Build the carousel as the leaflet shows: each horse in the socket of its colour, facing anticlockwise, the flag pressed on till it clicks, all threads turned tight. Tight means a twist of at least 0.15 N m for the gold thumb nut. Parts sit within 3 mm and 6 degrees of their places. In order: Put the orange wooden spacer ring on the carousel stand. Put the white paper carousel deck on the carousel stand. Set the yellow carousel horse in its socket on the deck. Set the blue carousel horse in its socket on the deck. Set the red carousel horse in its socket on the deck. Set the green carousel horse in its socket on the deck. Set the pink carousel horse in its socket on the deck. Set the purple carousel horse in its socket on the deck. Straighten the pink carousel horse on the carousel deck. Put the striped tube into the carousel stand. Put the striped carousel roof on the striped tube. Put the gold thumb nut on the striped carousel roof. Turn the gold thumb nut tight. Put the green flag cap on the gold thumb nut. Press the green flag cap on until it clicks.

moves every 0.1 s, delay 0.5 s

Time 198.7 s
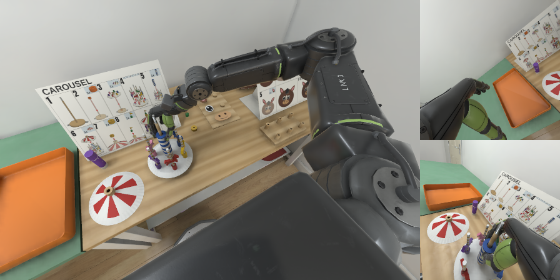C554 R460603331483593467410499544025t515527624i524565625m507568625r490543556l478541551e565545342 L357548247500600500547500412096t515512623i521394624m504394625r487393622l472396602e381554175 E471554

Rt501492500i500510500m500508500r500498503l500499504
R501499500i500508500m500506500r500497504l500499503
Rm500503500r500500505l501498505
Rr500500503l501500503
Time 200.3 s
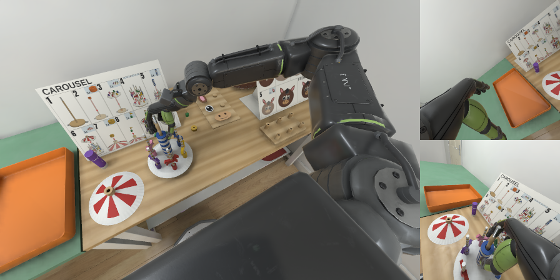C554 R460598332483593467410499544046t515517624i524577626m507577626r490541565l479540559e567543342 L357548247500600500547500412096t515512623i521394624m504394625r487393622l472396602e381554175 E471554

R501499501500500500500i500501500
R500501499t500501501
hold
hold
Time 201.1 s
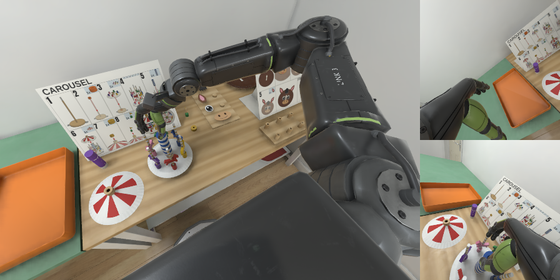C554 R454598330486596474410498544048t515515625i524578626m507577626r490540566l478539559e557540343 L357547247500600500547500412096t515512623i521394624m504394625r487393622l472396602e380554175 E471554

R502499500
R505497499
R508494497
R507487497
R505481499t500499500
R502475500
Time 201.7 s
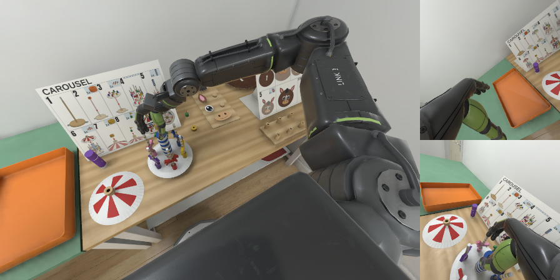C554 R454598330486596474410498544046t515516625i524578626m507577626r490540566l478539559e558540343 L357548247500600500547500412096t515512623i521394624m504394625r487393622l472396602e380554175 E471554

R500470500
R500465500
R500463500e499481495
R500468500
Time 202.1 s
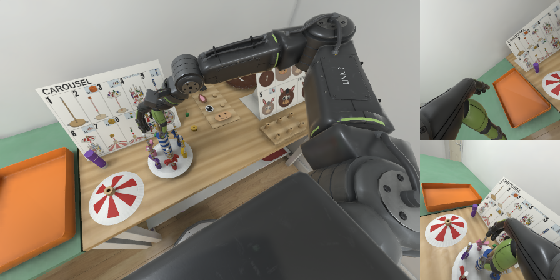C554 R457593329486596474410499544046t515517625i524578626m507577626r490540566l478539559e560538343 L357548247500600500547500412096t515512623i521394624m504394625r487393622l472396602e381554175 E471554

R500476500
R501487500
hold
hold
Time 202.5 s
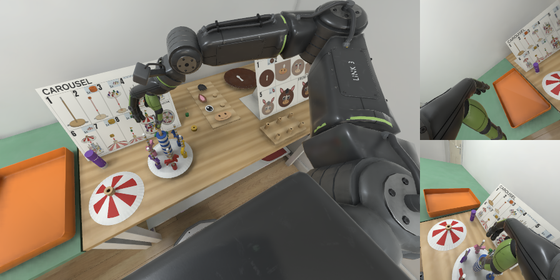C554 R456577329486596474410499544047t515516625i524578626m507577626r490540566l478539559e561531341 L357548247500600500547500412096t515512623i521394624m504394625r487393622l472396602e381554175 E471554

hold
hold
R496505494501501499500t500501500i500499500
R489513489502501499500
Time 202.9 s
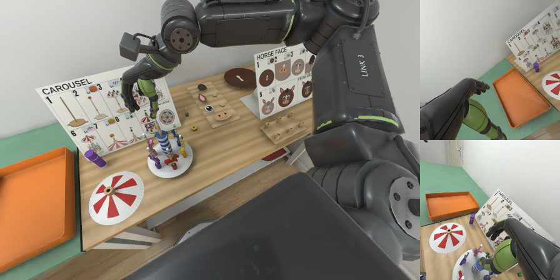C554 R456573329487596474410499544047t515516625i524578626m507577626r490540566l478539559e560529340 L357547247500600500547500412096t515512623i521394624m504394625r487393622l472396602e381554175 E471554

R482521482504500498500
R477528477505500498500
R473532474505500498500
R472533473505500498500e452502499
R472533472506500498500e447504495
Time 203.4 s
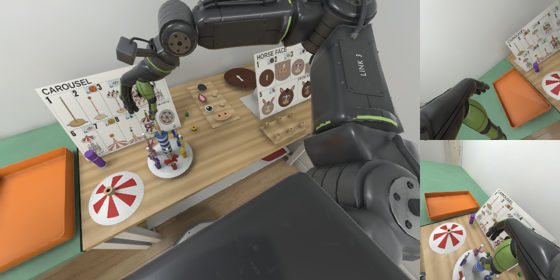C554 R453576327487596475410499544046t515517625i524577626m507577626r490540566l478539559e557528341 L357547247500600500547500412096t515512623i521394624m504394625r487393622l472396602e380554175 E471554

R472533472506500498500e447510493
R472534472506501498500e447514490
R471534473506501498500e447516486
R472534472506500498500e449517482
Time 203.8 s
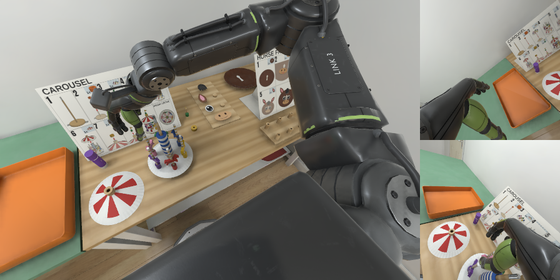C554 R440592316492598483410500544045t515517625i524577626m507577626r490540566l478539559e539529341 L357548247500600500547500412096t515512623i521394624m504394625r487393622l472396602e381554175 E471554

R472533472505500498500e453522480
R474531475505500498500e458532480
R478528479505500498500e468538483
R488524486e481538490
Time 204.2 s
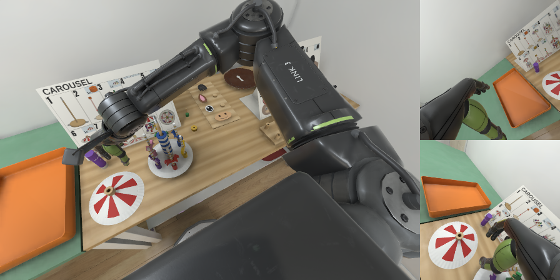C554 R429605306496599491411500545045t515517625i524577626m507577626r490540566l478539559e517535337 L357548247500600500547500412096t515512623i521394624m504394625r487393622l472396602e381554175 E471554

R496519493e494532496
R500509498e498520498
R502503500
hold
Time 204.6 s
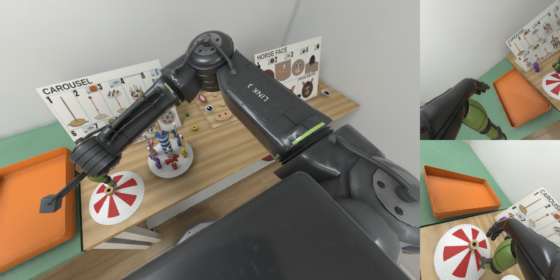C554 R417620295500600499410501544045t515517625i524577626m507577626r490540566l478539559e499546329 L358547247500600500547500412096t515512623i521394624m504394625r487393622l472396602e381553175 E471554

hold
hold
hold
hold
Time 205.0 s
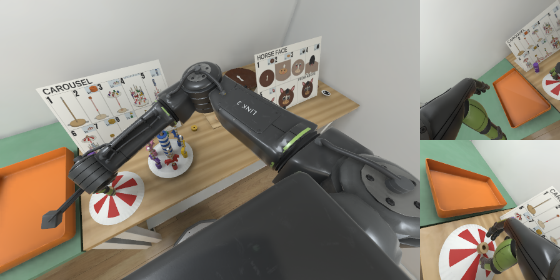C554 R416625294500600499410500545045t515517625i524577626m507577626r490540566l478539559e498556329 L358548247500600500547500412096t515512623i521394624m504394625r487393622l472396602e381554175 E471554

hold
R501499500
hold
R501499500
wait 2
R500505500501501500500e499512498
R499512500e499522497
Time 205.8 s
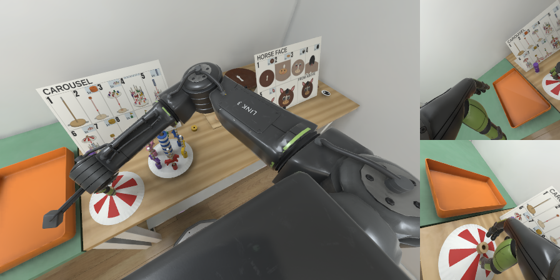C554 R416625294500600499410500545045t515517625i524577626m507577626r490540566l478539559e498556329 L358548247500600500547500412096t515512623i521394624m504394625r487393622l472396602e381554175 E471554

R500514499e500522497
R501512499e500518497
R501507500e500510498
Re498503498
hold
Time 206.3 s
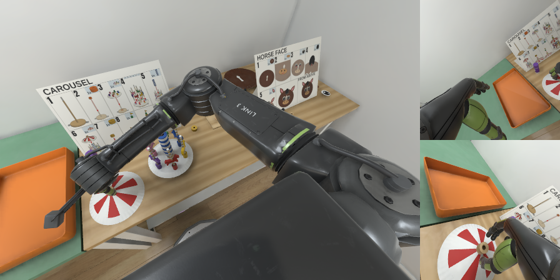C554 R416628294500600500411500545045t515517625i524577626m507577626r490540566l478539559e498560328 L358548247500600500547500412096t515512623i521394624m504394625r487393622l472396602e381554175 E471554

hold
hold
Rt500513500i500488500m500488500
hold
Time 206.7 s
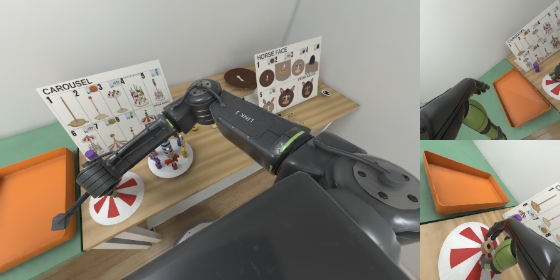C554 R415631294500600500411500545045t515517625i524577626m507577626r490540566l478539559e499565328 L358548247500600500547500412096t515512623i521394624m504394625r487393622l472396602e381554175 E471554

Rt500513500i500487500m500487500
Rt500504499i499497499m500497499
Rt501509497i499496499m499495498r500500498l500501499
Rt501517494i499493497m499493496r500500497l501500497
Rt502519493i499491497m499491496r500500497l501501497
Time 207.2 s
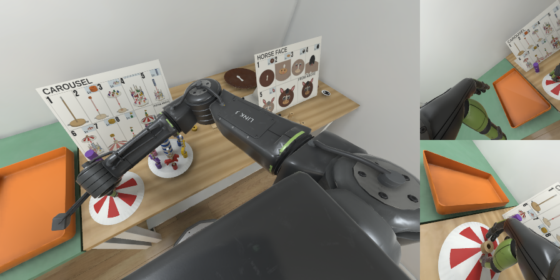C554 R416631294500600500411500545027t515526625i524568626m507568626r490540566l478539559e498565328 L358548247500600500547500412096t515512623i521394624m504394625r487393622l472396602e381554175 E471554

Rt501519494i499490497m500490496r500500497
Rr500500497l501501498
Rr500500497l500500498
Rr500500497l500500498
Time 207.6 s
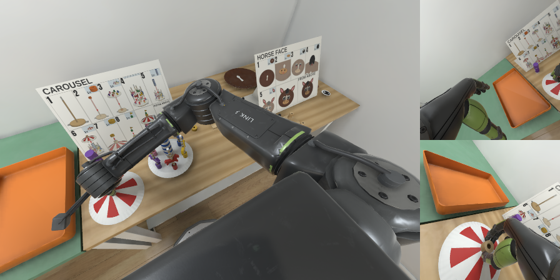C554 R416631294500600500411500545020t516530624i524564625m506565625r490540564l479539558e498565328 L358548247500600500547500412096t515512623i521394624m504394625r487393622l472396602e381554175 E471554

hold
Rr500501498l500501498
R502493500e501503500
R502483500e501504500
